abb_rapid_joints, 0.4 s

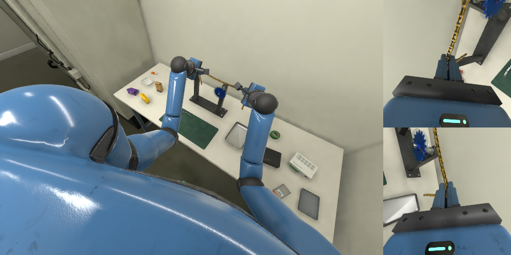R joints -23 27 114 -1 -82 107, 650 24 360, 79 31 -52, 57 -7 82, 8. L joints 13 30 109 17 -86 76, 699 293 352, 81 -12 -57, -57 8 -82, 8. Torso joints 699. Camera 91 32 810, 46 25 -85, 47 -88 0
T_ROB_R: MoveAbsJ [-23.3,26.7,113.6,-1.5,-81.6,107.3], vmax, fine, tool0;
T_ROB_R: g_MoveTo 7.9;
T_ROB_L: MoveAbsJ [13.2,29.8,108.9,17.4,-85.6,76.3], vmax, fine, tool0;
T_ROB_L: g_MoveTo 8.1;
Set_torso [698.8];

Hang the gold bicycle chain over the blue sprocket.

T_ROB_R: MoveAbsJ [-22.9,24.5,112.6,-1.4,-78.4,107.3], vmax, fine, tool0;
T_ROB_R: g_MoveTo 0.0;
T_ROB_L: MoveAbsJ [13.5,28.1,107.3,17.7,-82.4,75.0], vmax, fine, tool0;
T_ROB_L: g_MoveTo 0.0;
